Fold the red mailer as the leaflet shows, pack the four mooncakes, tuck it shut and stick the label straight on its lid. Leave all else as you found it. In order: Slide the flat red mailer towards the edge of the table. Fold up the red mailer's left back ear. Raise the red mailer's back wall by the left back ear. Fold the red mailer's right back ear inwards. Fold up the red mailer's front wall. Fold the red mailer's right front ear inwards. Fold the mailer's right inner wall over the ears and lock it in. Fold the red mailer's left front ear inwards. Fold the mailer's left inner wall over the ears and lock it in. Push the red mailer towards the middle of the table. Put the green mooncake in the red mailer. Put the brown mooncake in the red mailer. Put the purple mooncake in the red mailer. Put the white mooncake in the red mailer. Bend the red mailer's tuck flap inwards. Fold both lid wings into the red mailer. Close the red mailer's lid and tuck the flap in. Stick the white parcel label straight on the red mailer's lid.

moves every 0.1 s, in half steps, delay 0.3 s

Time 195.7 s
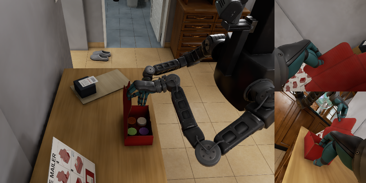C541 R520735492486581443482441421062t515508625i521586625m504586625r487586622e607708580 L501683450434575495575566506000t514460624i520448625m501449626r487446622e583690370

Rm499494501 L517558499497498531500e528528492
L511556499498498533500e525526498
L507552498498500533500
L501550498497500531500
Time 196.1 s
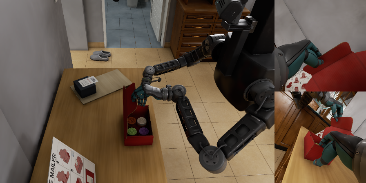C541 R520735492486581443482441421062t515508625i521586625m504585625r487586622e607708580 L505689450415553493552585504000t515459623i521448625m504447626r487447621e588695368

L497550497497500531500t505467482i499515492m501512494r500502499
L494552498497500531500
L490554499497500531500t504467483i498515493r500501500
Rm499494500 L484556500498500530500
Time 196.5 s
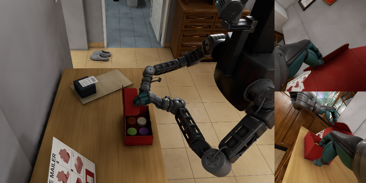C541 R520735492486581443482441421062t515508625i521586625m504585625r487586622e607708580 L506696450406532492532595503000t515461624i521448624m504447626r488448621e592699369

L486550501496500523500
Rm499495500 L493538502498500509500i495517492r501504498
hold
hold
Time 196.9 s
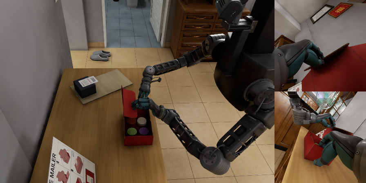C541 R520735492486581443482441421061t515508625i521586625m504585625r487586622e607708580 L503702449401504491504600501000t517460624i525446625m506444627r487447622e591702375

hold
Rm499495501
Rt500508500i500491500m500498501r500491500 L503518497500500484500t503480492i502513495m499511496r500503499
Rt500511500i500488500m500499500r500488500 L510506498502500476500t500497499i501502499m500502499r500501500e505494478
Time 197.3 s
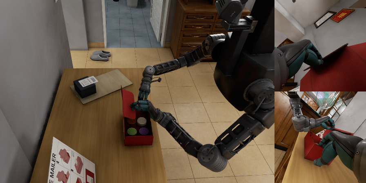C541 R520735492486581443482441421062t515508625i521586625m504585625r487586622e607708580 L503703450400499491499600500000t515460624i517445625m506443627r487446622e590702376

Rt500511500i500501500m500499500r500488500 L514494499503500466500t500501500i499498500m500498500r500498500
Rt500510500m499500500r500494500 L514484499503500463500t500503500i499497500m501496500r500496500
Rt500503499i499495500m500498500r500503500 L510476498503500466500t500507500i499493500m501492500r500492500
L504472498504500467500t500515500i500487500m500493498r501487499
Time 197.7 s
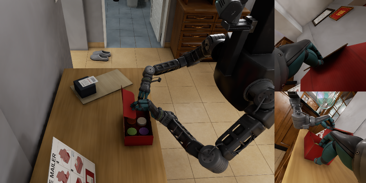C541 R520735492486581443482441421051t515519625i521585626m504585625r487574622e607708580 L505702450401514491514599501005t515462624i517443625m506441628r487444622e591701373

L501468498503500469500t500512500i502490500m499493498r501490500
L500466497503500469500i502494500m499496498r500493500
R501498508501502496500 L517468499502500473500i502498500m499499499e493486489
R494472532501508490500 L560474501504500483500i502500500e509496484
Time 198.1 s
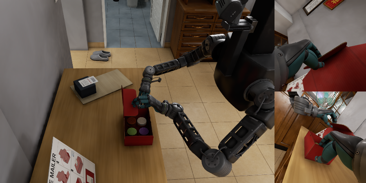C541 R520735492486581443482441421048t515521624i521584626m504585625r487578622e607708580 L506697450407535492534594503027t514474624i518432625m506432626r488432621e592700369

R487452546497516485500t500502500i500493499m500496500r500499500 L582482490510502488500m499500500
R482450540491524477500t500504500i500494499m500495500r500497500 L558494468523506483500
R479462522488530471500t500506499i500495499m500495499r500496500 L521500444533508476500t501500500
R477466509486532470500t500502500i500496500m500493500r500494500 L500502432536508473500
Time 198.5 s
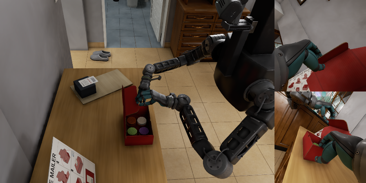C541 R518730497488581443474442423044t515521624i521578625m504583625r487578622e608704584 L516692449413549495549587507030t514476624i521430625m504430625r487430622e594699365

R478470510486532470500t500500501i500497501m500490501r500494500 L493504434536510473500e544464432
R479470516486532470500i500497501m500496501 L494506440536510473500e545456431
R479470516486532470500i500496500m500495500 L493506437536508473500e549454436
R478472513486534470500t501512497i500493498m500496498 L493506434536508473500e553450440
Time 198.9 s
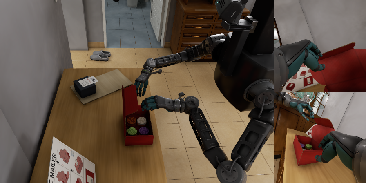C541 R514721502492577436441445441033t515524624i521572625m504572626r487571622e609700588 L519693436426565518567570525031t515476624i521431625m504430625r487430622e604694351

R480472512486534470500t499500500i500499500m500497500e489448535 L493508434536510473500
R480470512486532470500t500497500e483436538 L493508437536510473500
R478472513486532470500e476426537 L493508437535510472500
R478470513486532470500e477430533 L492510435535510472500
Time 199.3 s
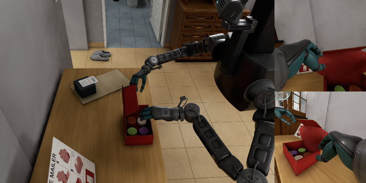C541 R510715504492572431421454460022t516530623i521567624m504569625r487570622e608692595 L518694424439570538579550535031t515476624i521431625m504430625r487430622e616683338

R480470512486532470500e491466516 L492510435537508471500
R481470510485532469500 L491510437537508471500
R480472512485534469500 L477512441532508475500
R475472511486534470500 L446518452527508481500
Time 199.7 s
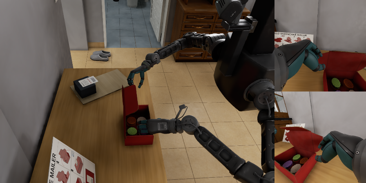C541 R505707507491566425405472488030t515524624i521569625m504569626r487569622e604679601 L517696410459566563590519539031t515476624i521431625m504430625r487430622e626671330

R464474506488532471500 L419524476519504487500
R445478490489528475500 L407534508509502492500
R436490470491520482500 L419542534
R440512447 L448540543
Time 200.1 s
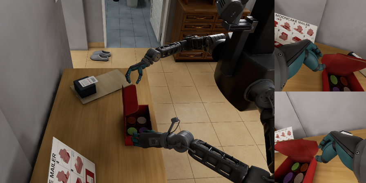C541 R498702508486560421401494513030t515524624i521569625m504569626r487569622e604688596 L505700402471559575593501536031t515476624i521431625m504430625r487430622e623667329

R455530436 L477534536
R477534441 L496518520
R492526459
R499514483 L502500501
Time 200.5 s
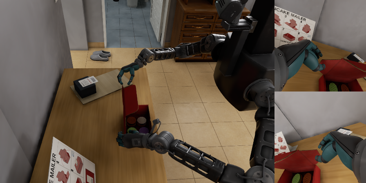C541 R487704499485559420402500519030t515524624i521569625m504569626r487569622e592699584 L495707410472559576594499535031t515476624i521431625m504430625r487430622e610675336

hold
hold
hold
hold
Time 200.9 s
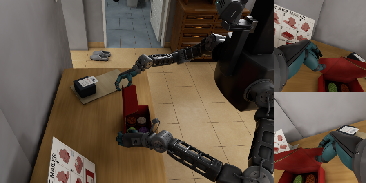C541 R486707493485559420402500519030t515524624i521569625m504569626r487569622e590702579 L495707410471559576593500536031t515476624i521431625m504430625r487430622e610676337

R503500503499500504500t500503500i500496500m500496500r500496500 L507502501500498506500t500497500i500503500m500504500r500504500
R506500505499498510500t500504500i500495500m500494500r500494500 L512502505499498510500t500496500i500505500m500505500r500505500
Ri500494500m500494500r500494500 L512502505m500505500r500505500
Rt500504501i500494500m500494500r500494500 L504500501500500503500t500497500i500505500m500506500r500505500
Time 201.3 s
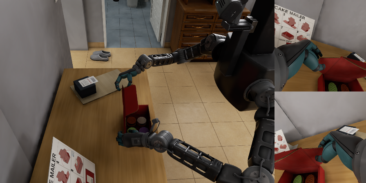C541 R486707494484558420402498519027t515525624i521568626m504567626r487567622e590702580 L496708410469558575593502537027t515474624i521432625m504432626r487432622e611677337

Ri500494500m500494500r500494500 Lt500497500i500505500m500505500r500505500
Rt499504500i500494500m500494500r500494500 Lt500497500i500505500m500506500r500505500
Rt499506500i500494500m500494500r500494499 Lt500497500i500505500m500506500r500506500
Rt500506500i500494500m500494500r500493499 Lt500497500i500505500m500506500r500506500
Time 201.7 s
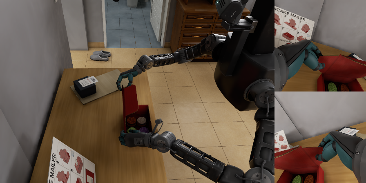C541 R487707494483558420402496518015t516530625i521560626m504559626r487560622e592702580 L496707411468558575593504537017t515471624i521439625m504439626r487438622e612678337

Rt500506500i500494500m500494500r500499500 Lt499496500i500505500m500506499r500506500
R504500498500502500500t500503499i500498499m500499499r500499500 L503500503500498500500t499496500i500505500r500506500
R518502497500514500500t501512496i500494497m500498498r501497499 L519502508500486500500t500496500i500506500m500500499e516520503
R536504494498528499500t503522491i499490495m500495496r501495498 L535504514501472498500t500496500m500499500e528538508
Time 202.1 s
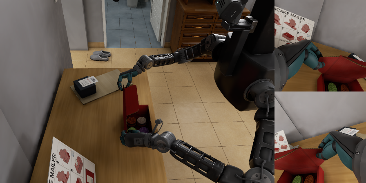C541 R487707494483558420402496518003t515534625i521553626m504552626r487556622e592702580 L496708411468558575593504537007t515467624i521445626m504446626r487445622e612678337

R546502489497536500500t504527488i499487494m501492496r501494497e552554457 L543504518501464498500t500496500
R544500485497538500500t504525489m501491495r501494497e551558443 L540502524502464501500t500496500
R538498477497536500500i499487494 L533500533503464503500t501495498i500506498m500502499r501502499
R534498469497536500500m500491496r501496498 L529500537504464501500t502486495i499513495m500505498r501504498
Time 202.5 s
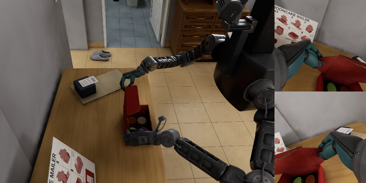C541 R493708493467557425407496537000t514539623i520550624m504553625r487555621e599710575 L503708413454558567584504555002t515463624i521448626m504445625r487447622e617685338

R531498463497536500500i501485493r500498500 L523500541503464500500t503477489i498519491m501507496r501504498
R526500459497536500500m500493497 L518500544502464501500t503475489i497521491m501506497
R521500457497536500500 L511500549502466501500i497521490
R515500455497536500500m501496498r500499500e505524407 L507500551503466500500t502476489i498523490e458550577
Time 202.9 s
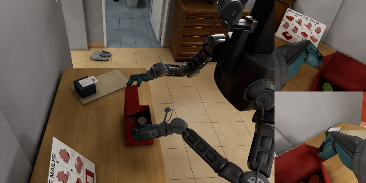C541 R499708489451557434419497558000t514539623i517551624m504550624r488551620e608721559 L507708418439557555568503573000t516461624i522447626m504448624r488451621e617697346

R511500449497532500500e485514425 L501500551502466501500t501475488i497521491m500502499e454542582
R509502450497528503500e478506445 L500502550502470504500e461536577
R518512463497516513500t500522490m500492496r500499500e504502485 L510512540500484516500
R531522476498502524500t500524489i503483493e539500522 L526522528496498523500t497475489
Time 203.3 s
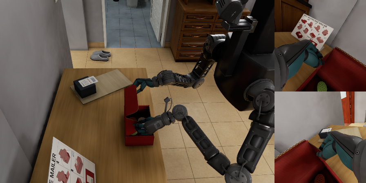C541 R502708483434556450438497578000t517539623i516554625m504552625r488551620e609727541 L509708425425556536546503589000t518461624i521445627m505449623r488452620e610707361

R541532482501494527500e560502528 L539532522492506525500
R541538485505494525500 L539534522489508522500t495476489
R536542486508490522500 L532536522485510521500
R529544488512486520500 L527540520483514520500
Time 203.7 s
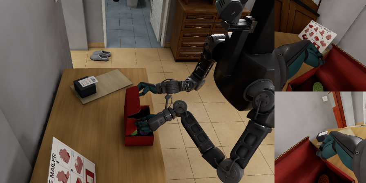C541 R507711480420543458448485584000t518541623i516556625m503554625r488550620e615727541 L514712428414544525534514593000t520461624i523443628m505448624r488452620e612711366

R527550489514486520500 L527546520482516519500
R526554488514488520500 L524548521479514519500t499475488m500503498
R523554488516490521500 L520550520477512517500
R516552490516490521500t499519491m502491496r500499500 L514546520477510517500e503500497
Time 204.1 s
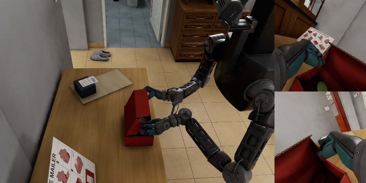C541 R513718481414533460450467580000t519543622i516559626m503554625r488550620e623726549 L519719428408532523533532589000t520461624i523441628m505451623r488452620e618713364

R510538498514488512500 L509532511481514510500
R503522505512486502500 L504516501486516501500
R500512503507488498500t496518491i504477491r500499500 L503506500
R501510498t496517492i504476490
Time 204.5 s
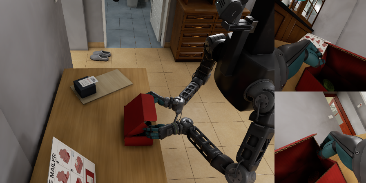C541 R516724481411525461454453575000t521544622i515560626m503553625r488549620e624724554 L522725429405524521531546583000t522461624i523440628m505453621r488452620e620713363

Lt496477489
Ri503477491r500499500
L499502507497506497500
hold
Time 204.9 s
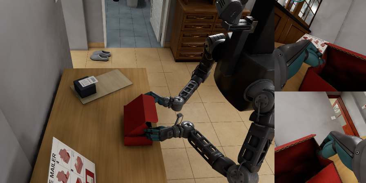C541 R516725483412526459452451572000t522544622i520560627m504552625r488548620e624723557 L523726428406526524534548581000t523459623i523441628m505453621r488452620e621712361

hold
Rt492518491m501495497r500499499
Lt494478490
hold
hold
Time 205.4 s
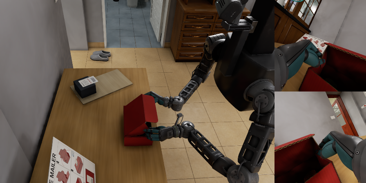C541 R516726483413526459452451573000t523544622i521560627m505551624r488546619e624723557 L523726428406526524534549580000t522459623i523440628m505453621r488452620e621712361

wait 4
Lt493478490
hold
Rt491518492i498476490m500495498
hold
Rt495512495i498482494m500497499 L498502509t492481491i497525490
Rt497504499i498495499m500501500 L498502506t491485493i497523492m500498501r500499500
Rt499499500i499501500m500503500r500501500 L499502502t491488495i499521493m500498502
Rt499497500i500503500m500504500r500504500 L500504497t493489496r500499501
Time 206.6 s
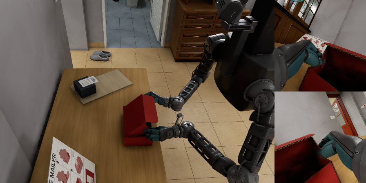C541 R515726483413527460452452573000t524543622i523560627m504550624r488546619e624723556 L523726428406526524534549580000t521459623i521440628m505453621r488452620e621711361

Rt499495500i500505499m500507500r500507500 L498504499t493491496i499519493m500498501r500498501
Rt495479501i500516498m500515500r499520502 L500502500t492491496i498518494
R503498500t492468501i501520497m500520501r500523502 L500502500i498517494
R523496504t493479501i501517496 Lt493491497
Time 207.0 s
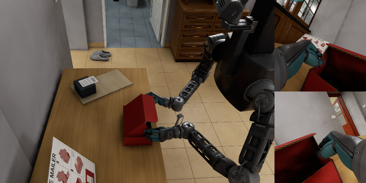C541 R516726482413527458450452572005t524540623i521565627m504555624r488550619e624723557 L523726426407526525535549580000t520460624i523441628m505450623r488451621e621711360

R542492512504496498500t496492500i500505498m500512500r500512500 L500504500i498515495
R544484532517484496500i500497501m500506500r500508500 L502504501
R534476547528474495500i500495502
R519472552535470496500i500496501
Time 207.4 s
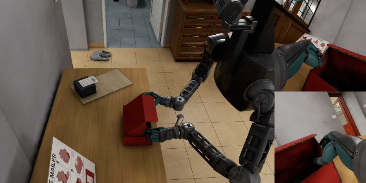C541 R522725483415529456447450569051t516514624i521584624m504577625r488575621e627721560 L523725426407526526536549580002t519462624i523442628m505449623r488449621e622710359

R507472545536468494500r500501500e468414612
R502472535536466494500
R498472527536466494500
R498472514536468494500
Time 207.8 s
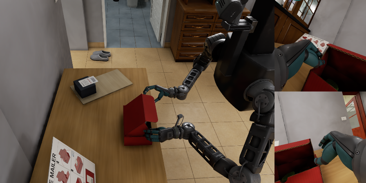C541 R526719493428545447432439540049t515515624i521579625m504578625r488579621e625707583 L523725426407527526536549580001t519462624i522442628m505449623r488449621e622710359

R496470499536468494500
R495468488536468494500
R494466482536468494500
R494466479536468491500
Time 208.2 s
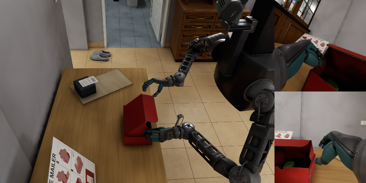C541 R526713494444563446424436505049t515515624i521579625m504578625r488579621e613687599 L523726426407527526536549580001t519462624i522442628m505449623r488449621e622710359

R494466476536468491500
R492466475536468494500
R492468475536468494500
R493466471536468494500
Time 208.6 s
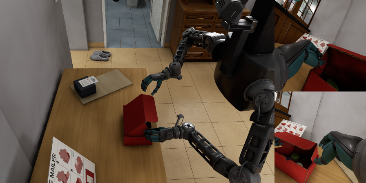C541 R525706490459579454423443470049t515515624i521579625m504578625r488579621e600672603 L523726426407526526536549580001t519462624i522442628m505449623r488449621e622710359

R494466461535472493500
R497474435529490496500
R498486412520510501500e407598403
R501504403506528505500
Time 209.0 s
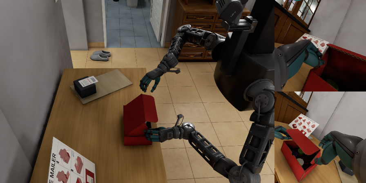C541 R524700483471591469430458442049t515515624i521579625m504578625r488579621e588670599 L523726426407526525536549580001t519462624i522442628m505449623r488449621e622710359

R500520413498536509500 Lt493491496i498514495
R503536447496526505500
R501544480
R499530502499502502500
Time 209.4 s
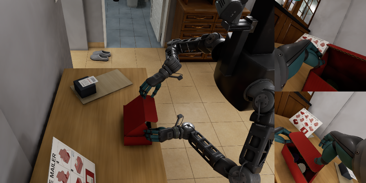C541 R523701466465591479422459452049t515515624i521579625m504578625r488579621e572692576 L522726426407527526536549580001t519462624i522442627m505449623r488449621e622710359

R500512503
Rt499499501
R500502500
hold
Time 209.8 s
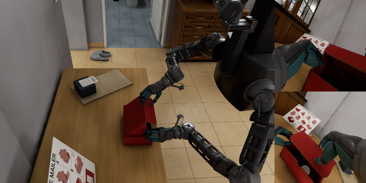C541 R523707464463591479420457457048t515516624i521579625m504578625r488579621e574697573 L523726426407527526536549580002t519463624i521443627m505449623r488449621e622710359

hold
Lt494490497i499512496
Rt499498500 Lt497495498i500506498
Lt500501500i500499500
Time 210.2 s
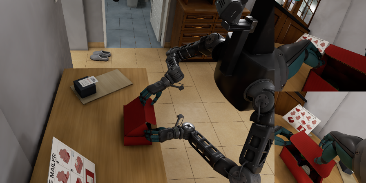C541 R523707464463591479420458457049t515515625i521579625m504578625r488579621e574697573 L523726426407527526536549580003t519463624i522442627m505449623r488449621e622710359

Lt500502500i500498500m500497500r500497500
Lt499504500i500496500m500495500r500495500
Lt498512500i499492498m500487501r500485501
Lt497524500i500478498m500479502r500475501
Rt500499499 Lt497517500i500482498
Li500488499m500486501r500487500
Li500498500
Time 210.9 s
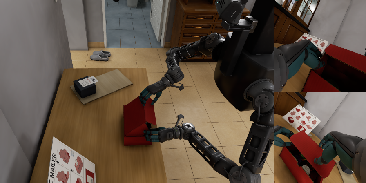C541 R523707464463591479420457457049t515514625i521579625m504578625r488579621e574697573 L523726426407527526536549579027t517476624i521432626m505436624r488434622e622710359

Ri499499501 Lr499498500
hold
Rt500500501
Ri500499500 Lm499499500
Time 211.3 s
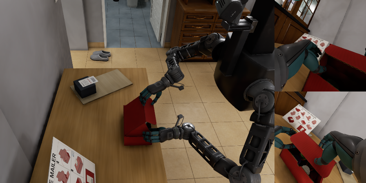C541 R523707464463590479421457457050t515514624i521579626m504578625r488579621e574697573 L523726426407527526536549579049t516485624i521421625m505422625r487421622e622710359

Rt500501500
Rt500501500
Ri500499499
L514498499
L534494497
Ri501500500 L548484478492506494500
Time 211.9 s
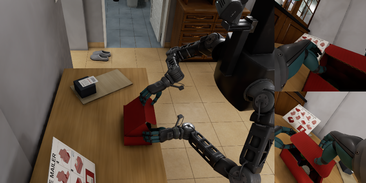C541 R523707464463590479421457457049t515514624i521579626m504578625r488579621e574697573 L523726426407527526536549579049t515485624i521421625m504421625r487421622e622710359

L550474453480514486500
R498506499500506503500t500501500 L536466436470518483500e535414406
R497514503499512504500 L518466439467522480500
R496520507499512504500t500501500 L501466459466524479500
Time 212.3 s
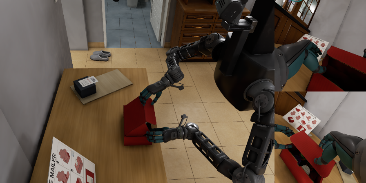C541 R523707464463591479421458457049t515515624i521579625m504578625r488579621e574696573 L531723422410533528543552574049t515485624i521421625m504421625r487421622e628704350

R492524506497508503500i499500500 L491470482466524479500
R488524505499504502500 L486474501466524479500
R485524503 L481476510464524477500
R483522501 L479476516464524477500
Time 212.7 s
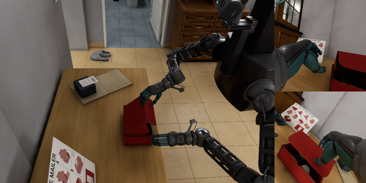C541 R523709464459589481419455462049t516514624i522579625m504578625r488579621e576699572 L534717413420551531560560554049t515485624i521421625m504421625r487421622e632686335

R483520499i500498500 L479476519464524477500
R484518500t498501500e496496502 L479476519466524479500
R486518501 L478476520466524479500
R492520501t498502500 L479478524464524477500e445470503
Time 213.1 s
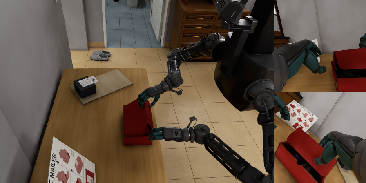C541 R520714465459589481419455464049t516515625i521580625m504578625r488579621e577700572 L530713415436571528577559526049t515485624i521421625m504421625r487421622e628678332

R499524502 L480482530464524477500e434470510
R504524501 L482494545468522478500
R504526501 L487510568475518484500
R503528503 L497528584485510490500
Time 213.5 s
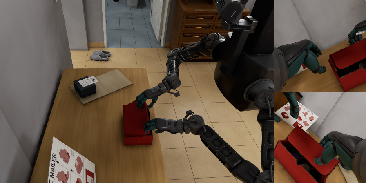C541 R518718465459589481419455464049t515514625i521579625m504578625r488579621e577700572 L526708420455588515588546494049t515485624i521421625m504421625r487421622e616672333

R503528503i500498501 L507544587
R502526501 L515552565e465544544
R502520501t499505499 L520550532e492530522
R501514498t500507499i500496499m500498499r500495500 L515534507
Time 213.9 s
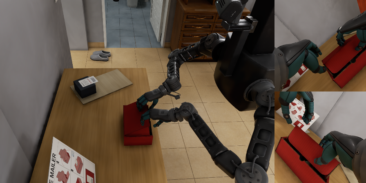C541 R519722465458589481419454464052t515513625i521580625m504579625r488579621e579701572 L525714436464593507591537481049t515485624i521421625m504421625r487421622e601678343

Rt501508499 L508516499
Rm500498500
R497504500r500499500
hold
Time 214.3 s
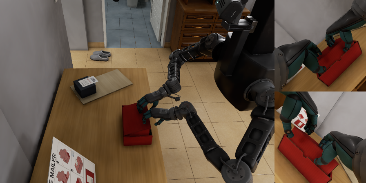C541 R520725465458589481419454464050t515514624i521579625m504579625r488576621e580702573 L528721441463593507591537482049t515485624i521421625m504421625r487421622e600683346

R502494504 L500502500
R508480509 L499506502500498500500
R508468528500498500500i500496500m500497500r500498500 L499514504500496500500
R504462554497494503500t499496500i500502500m500502500r500505500 L502518504
R499466572498490506500m500502500 L505520504500498500500
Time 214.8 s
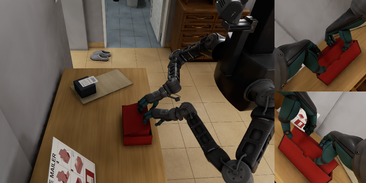C541 R520723466458589481419454464044t516518624i521577625m504577625r488574621e580701574 L529722440463593507591537482049t515485624i521421625m504421625r487421622e600683346

R498480561499492504500 L506520502
R498494530499496502500 Lm501501500
R499498504
hold
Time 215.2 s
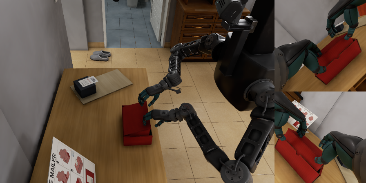C541 R521717477457588478422452460048t515516624i521579625m504578625r488578621e585690587 L529725441463593507591538484050t515485624i521421625m503420625r487421622e601686347

hold
R499496517499498502500 L502506501
R497492534499494502500 L504512501
R493488557497492503500 L506518502m500502499
